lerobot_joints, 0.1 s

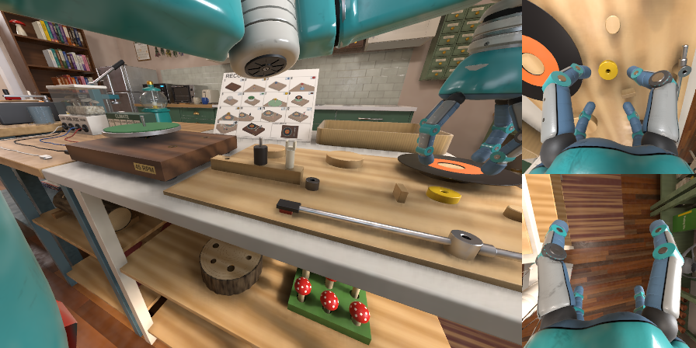R joints 81 97 -54 124 -92 85 -10, 443 -389 214, 47 -12 -88, -47 -87 -14, 126, tips 0 -73 123, 73 0 123, 0 73 123, -74 0 123. L joints 88 16 -56 66 -103 102 -70, 517 1 79, 2 0 -100, -70 -71 -1, 68, tips 0 41 123, 41 0 123, 0 -41 123, -41 0 124. Torso joints 349. Base. Head 40 23. Camera 149 60 154, 70 59 -39, 65 -76 0
{"right_j1.pos": 81.4, "right_j2.pos": 97.1, "right_j3.pos": -53.7, "right_j4.pos": 124.4, "right_j5.pos": -91.6, "right_j6.pos": 85.2, "right_j7.pos": -10.0, "right_grip.pos": 100, "right_thumb_x.pos": 0.0, "right_thumb_y.pos": -72.9, "right_thumb_z.pos": 123.0, "right_index_x.pos": 72.8, "right_index_y.pos": 0.0, "right_index_z.pos": 122.8, "right_middle_x.pos": 0.0, "right_middle_y.pos": 73.2, "right_middle_z.pos": 123.0, "right_ring_x.pos": -73.6, "right_ring_y.pos": 0.0, "right_ring_z.pos": 122.6, "left_j1.pos": 88.1, "left_j2.pos": 15.7, "left_j3.pos": -56.5, "left_j4.pos": 66.0, "left_j5.pos": -103.4, "left_j6.pos": 101.9, "left_j7.pos": -70.3, "left_grip.pos": 54, "left_thumb_x.pos": 0.0, "left_thumb_y.pos": 40.9, "left_thumb_z.pos": 123.5, "left_index_x.pos": 40.7, "left_index_y.pos": 0.0, "left_index_z.pos": 123.5, "left_middle_x.pos": 0.0, "left_middle_y.pos": -40.6, "left_middle_z.pos": 123.4, "left_ring_x.pos": -41.4, "left_ring_y.pos": 0.0, "left_ring_z.pos": 123.5, "t1.pos": 348.6, "forward.pos": 0.0, "left.pos": 0.0, "turn_left.pos": 0.0, "pan.pos": 40.2, "tilt.pos": 23.2}

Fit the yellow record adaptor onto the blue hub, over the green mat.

{"right_j1.pos": 81.3, "right_j2.pos": 97.1, "right_j3.pos": -53.7, "right_j4.pos": 124.4, "right_j5.pos": -91.6, "right_j6.pos": 85.2, "right_j7.pos": -10.0, "right_grip.pos": 100, "right_thumb_x.pos": 0.0, "right_thumb_y.pos": -72.6, "right_thumb_z.pos": 122.5, "right_index_x.pos": 73.2, "right_index_y.pos": 0.0, "right_index_z.pos": 122.6, "right_middle_x.pos": 0.0, "right_middle_y.pos": 73.0, "right_middle_z.pos": 123.1, "right_ring_x.pos": -74.4, "right_ring_y.pos": 0.0, "right_ring_z.pos": 122.3, "left_j1.pos": 87.5, "left_j2.pos": 14.9, "left_j3.pos": -57.1, "left_j4.pos": 64.3, "left_j5.pos": -103.4, "left_j6.pos": 101.4, "left_j7.pos": -71.2, "left_grip.pos": 55, "left_thumb_x.pos": 0.0, "left_thumb_y.pos": 41.0, "left_thumb_z.pos": 123.5, "left_index_x.pos": 40.8, "left_index_y.pos": 0.0, "left_index_z.pos": 123.4, "left_middle_x.pos": 0.0, "left_middle_y.pos": -41.2, "left_middle_z.pos": 123.1, "left_ring_x.pos": -41.4, "left_ring_y.pos": 0.0, "left_ring_z.pos": 123.5, "t1.pos": 348.6, "forward.pos": -0.1, "left.pos": 0.0, "turn_left.pos": 0.0, "pan.pos": 40.1, "tilt.pos": 23.2}
